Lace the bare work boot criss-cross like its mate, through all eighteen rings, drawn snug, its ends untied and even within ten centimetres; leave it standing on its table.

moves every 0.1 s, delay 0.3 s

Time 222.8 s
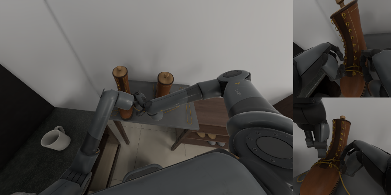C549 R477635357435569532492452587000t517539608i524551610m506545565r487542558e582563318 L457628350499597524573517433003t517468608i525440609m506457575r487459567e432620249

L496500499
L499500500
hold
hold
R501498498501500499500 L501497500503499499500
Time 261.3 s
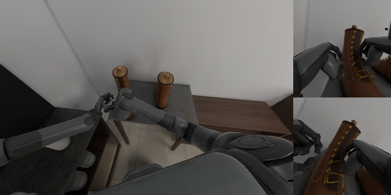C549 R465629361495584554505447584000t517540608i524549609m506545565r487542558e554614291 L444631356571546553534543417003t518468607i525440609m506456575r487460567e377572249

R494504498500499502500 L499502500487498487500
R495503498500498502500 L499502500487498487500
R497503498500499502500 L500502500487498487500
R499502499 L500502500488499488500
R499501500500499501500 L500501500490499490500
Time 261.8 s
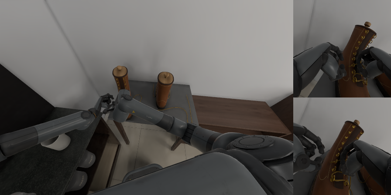C549 R462631360491584553504447585000t517540608i524549609m506545565r487542558e553615290 L444632356580539545544511411003t518468607i525440609m506456575r487460567e377569250

L499501500493499493500
L500501500496499496500
L500500500498500499500
hold
L500500500
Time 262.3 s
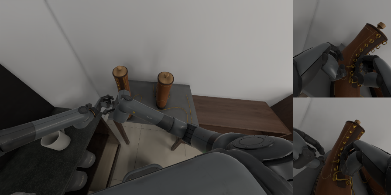C549 R461632360488584553504447585000t517540608i524549609m506545565r487542558e553615289 L444632355586531540546486412003t518468607i525440609m506456575r487460567e377567251

hold
L501500500
L504500501500501503500t500497499i500502499m500500499r500500499
L508499502500502506500t500499500i500501500m500499500r500501500
L513500504499502508500t500498499i500502499m500500499r500500499
L516501505499502508500t500497499i500503499m500500497r500500497
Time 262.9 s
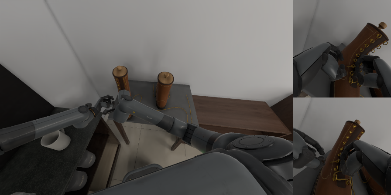C549 R461632360488584553504447585000t517540608i524549609m506545565r487542558e553615289 L444632355586531540546485412003t518468607i525440609m506456575r487460567e377566252

L514502505499501507500t500500501i500500501m500500501r500499500
L511504504500501504500i500499501m500500501r500500501e508491517
L507503503
L505502502t500501500
hold
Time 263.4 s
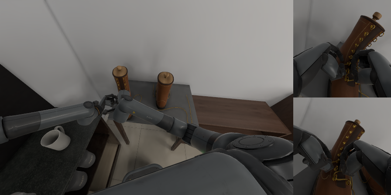C549 R461632360488584553504447585000t517540608i524549609m506545565r487542558e553615289 L451633357583542537545490411000t518464607i525442608m506456573r487460565e380558262

hold
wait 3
Lt500497500i500503500
Lt500495500i500505500
hold
Lt500496500i500505500
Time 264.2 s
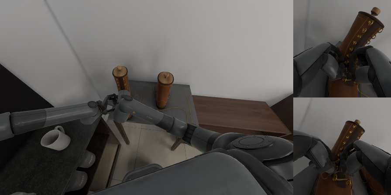C549 R461632360488584553504447585000t517540608i524549609m506545565r487542558e553615289 L453634358583543537544491411001t518466608i525441609m506456575r487460567e382558265

Lt500497500i500505500
Lt500496500i500505500
Li500505499
Lt500495499i500506498
Lt500498498i500503498
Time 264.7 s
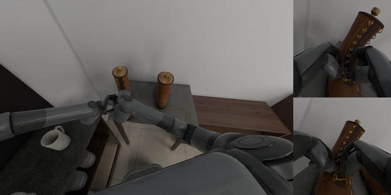C549 R461632360488584553504447585000t517540608i524549609m506545565r487542558e553615289 L453634358583543537544491411000t517461608i524448610m506456575r487460567e382558265

Lt501496497i500505497m500500498r500500498
Li500504497m500500497r500500497
hold
Lm500500497r500500497
Lt501495498m500500497r500500497
Lm500500497
Lm500500497r500499498
Lr500499498
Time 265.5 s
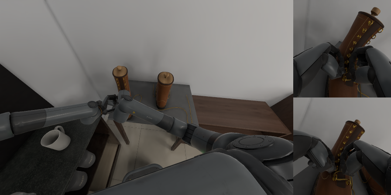C549 R461632360488584553504447585000t517540608i524549609m506545565r487542558e553615289 L453634358583543537544491411000t517461608i524450609m506456571r487460563e382558265

Lm500500498
hold
Li500504498r500499499
L499500499m500500499
L498500499
L497500498t501495497i500505497r500500499
L496500498
L496501498m500499499
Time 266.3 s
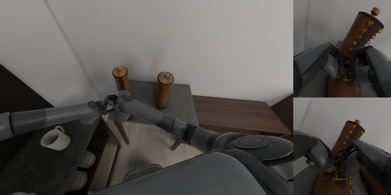C549 R461632360488584553504448585000t517540608i524549609m506545565r487542558e553615289 L453634358583543537544491411000t517460608i524449610m506456566r487458559e382558265

hold
hold
L497501499
hold
hold
R500500500
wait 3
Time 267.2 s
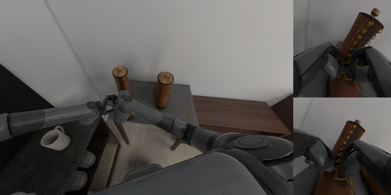C549 R461632360488584553504448585000t517540608i524549609m506545565r487542558e553615289 L452634358583543537544491411000t517460608i524449610m506455565r487458558e381558264

R500500500
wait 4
Rt501502499i500500499m500499503r500500502
Rt500498500i500505500m500500506r500499505
Rt500495500i501509500m500501507r500498507
Ri501508500m500500506r500499507
Rt501496499i501506500m500499505
Rt500498499i500504500r500500502
